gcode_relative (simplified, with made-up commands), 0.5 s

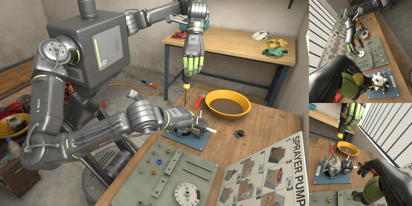R 477 -140 1013, -2 33 -95, 49 83 27, 46, tips 15 16 124, 23 77 125, 6 77 125, -10 40 66, -21 39 59. L 418 70 1111, -1 0 -100, -30 95 1, 23, tips 15 -26 124, 15 -64 125, 2 -65 125, -13 -60 121, -28 -62 109. Base. Camera 651 -596 1476, -40 70 -60, 87 48 -2

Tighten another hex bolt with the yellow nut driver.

T2 G91 G1 X-0.6 Y0.7 Z-2.7 A0.0 B0.0 C-4.5 S8.5
T2 M100 (thumb) -1.0 -0.5 -0.6
T2 M100 (index) 0.6 1.1 -0.4
T2 M100 (middle) 0.4 -1.1 1.5
